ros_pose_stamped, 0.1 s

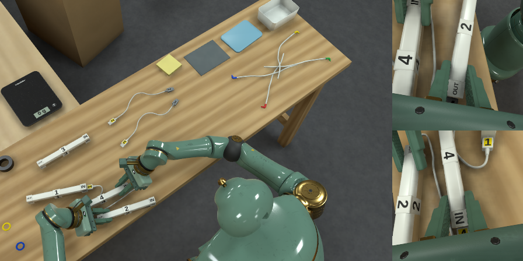R 562 226 26, 5 69 -72, 100 -8 0, 22. L 505 313 24, -16 -69 -70, -97 23 -1, 22. Camera 53 352 1414, 36 -30 -88, -56 -82 6
right_pose: {position: {x: 0.5616, y: 0.2262, z: 0.0260}, orientation: {x: -0.682, y: -0.628, z: -0.274, w: 0.256}}
right_gripper: {position: 0.0215}
left_pose: {position: {x: 0.5051, y: 0.3130, z: 0.0242}, orientation: {x: 0.570, y: -0.726, z: 0.241, w: 0.301}}
left_gripper: {position: 0.0215}

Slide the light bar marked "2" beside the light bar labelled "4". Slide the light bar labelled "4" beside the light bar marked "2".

right_pose: {position: {x: 0.5613, y: 0.2282, z: 0.0232}, orientation: {x: -0.683, y: -0.630, z: -0.270, w: 0.253}}
right_gripper: {position: 0.0003}
left_pose: {position: {x: 0.5055, y: 0.3113, z: 0.0227}, orientation: {x: 0.571, y: -0.726, z: 0.240, w: 0.300}}
left_gripper: {position: 0.0002}
